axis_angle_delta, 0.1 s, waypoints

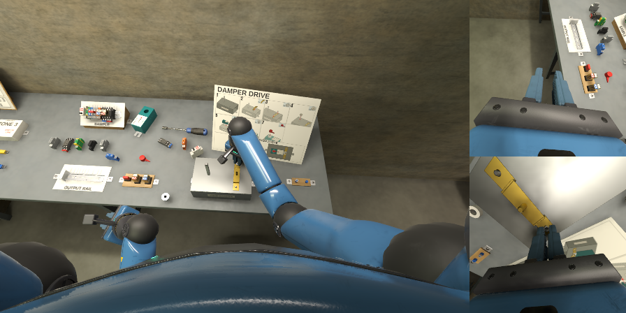R 509 -36 97, 0 0 -100, 56 83 0, 9. L 260 377 204, 26 72 -64, 94 -34 -1, 22. Base. Camera 96 -3 881, 49 -2 -87, -4 -100 0

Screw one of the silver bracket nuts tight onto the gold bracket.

right position: -0.5 -0.4 0.0; rotation: 0.00 0.00 -1.00 42.1; gripper: 0.0
left position: 0.1 0.0 0.0
